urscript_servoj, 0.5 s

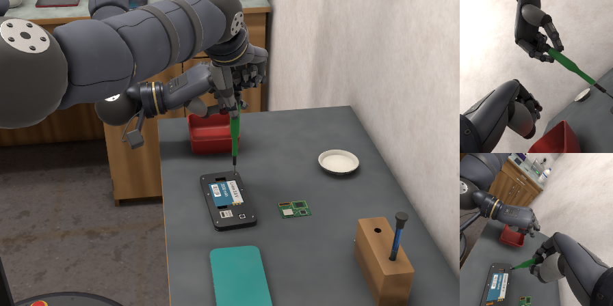R joints 53 38 -80 103 68 -46 -26, 458 -40 1022, 12 1 -99, 12 99 2, 2, tips 15 35 124, 16 60 125, 6 45 63, -10 43 56, -22 42 50. L joints 19 18 -87 81 -76 -91 107, 461 76 963, 84 25 -49, -51 3 -86, 0, tips 21 -44 80, 18 -48 125, 6 -43 74, -10 -40 67, -22 -39 60. Torso joints 921. Base. Camera 509 -868 1489, -6 83 -56, 100 7 -1
servoj([0.9245, 0.6714, -1.3952, 1.8026, 1.1950, -0.7952, -0.4475]) # right
rq_move(249) # right
set_thumb([0.015, 0.035, 0.124]) # right
set_index([0.016, 0.060, 0.125]) # right
set_middle([0.006, 0.045, 0.063]) # right
set_ring([-0.010, 0.043, 0.056]) # right
set_little([-0.022, 0.042, 0.050]) # right
servoj([0.3263, 0.3214, -1.5153, 1.4062, -1.3223, -1.5868, 1.8605]) # left
rq_move(255) # left
set_thumb([0.021, -0.044, 0.080]) # left
set_index([0.018, -0.048, 0.125]) # left
set_middle([0.006, -0.043, 0.074]) # left
set_ring([-0.010, -0.040, 0.067]) # left
set_little([-0.022, -0.039, 0.060]) # left
set_torso([0.921])
set_base([0.000, 0.000, 0.0000])

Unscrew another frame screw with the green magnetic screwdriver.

servoj([0.6319, 0.5275, -1.2026, 1.9899, 0.2472, -1.2675, 0.7374]) # right
rq_move(255) # right
set_thumb([0.018, 0.053, 0.117]) # right
set_index([0.019, 0.041, 0.118]) # right
set_ring([-0.011, 0.042, 0.056]) # right
servoj([0.3259, 0.3214, -1.5152, 1.4048, -1.3221, -1.5862, 1.8623]) # left
set_index([0.017, -0.048, 0.124]) # left
set_middle([0.006, -0.043, 0.075]) # left
set_base([0.000, 0.000, -0.0002])
